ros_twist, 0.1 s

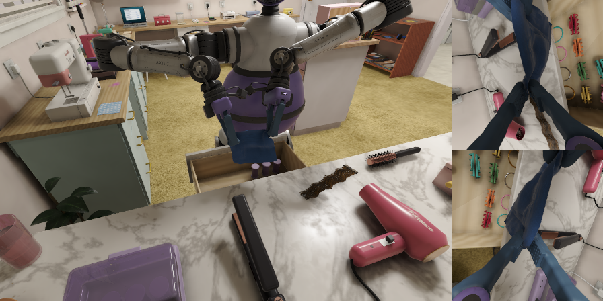R 456 -256 319, 47 23 -85, 87 3 49, 2. L 455 -138 328, 58 -31 -75, -80 -8 -59, 2. Camera 971 -383 694, -78 16 -61, 23 97 -3

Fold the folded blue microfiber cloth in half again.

right_twist: {linear: {x: 0.001, y: -0.004, z: 0.000}, angular: {x: -0.26, y: -0.11, z: 0.01}}
right_gripper: {position: 0.000}
left_twist: {linear: {x: -0.024, y: -0.006, z: -0.016}, angular: {x: -0.05, y: 0.10, z: -0.08}}
left_gripper: {position: 0.003}
